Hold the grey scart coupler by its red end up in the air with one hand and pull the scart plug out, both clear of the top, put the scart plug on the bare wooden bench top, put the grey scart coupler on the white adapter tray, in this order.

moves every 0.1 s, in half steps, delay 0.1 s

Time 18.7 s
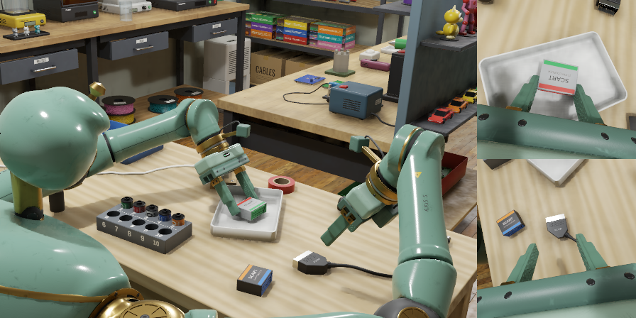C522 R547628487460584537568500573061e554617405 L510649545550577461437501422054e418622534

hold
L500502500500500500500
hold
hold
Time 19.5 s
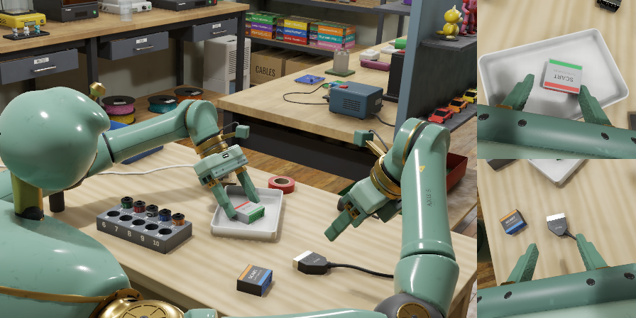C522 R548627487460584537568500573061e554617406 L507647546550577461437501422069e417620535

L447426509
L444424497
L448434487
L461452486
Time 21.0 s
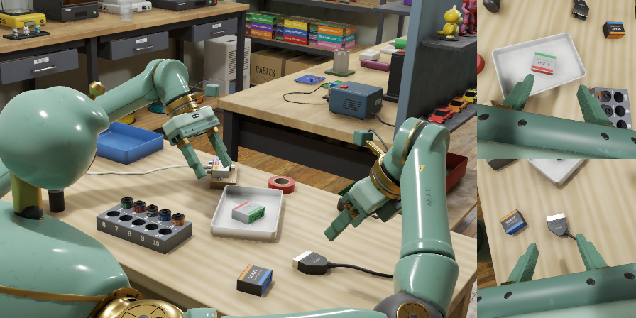C522 R548627487460584537568500573061e554617406 L493628545550577461437501422069e404614541

done
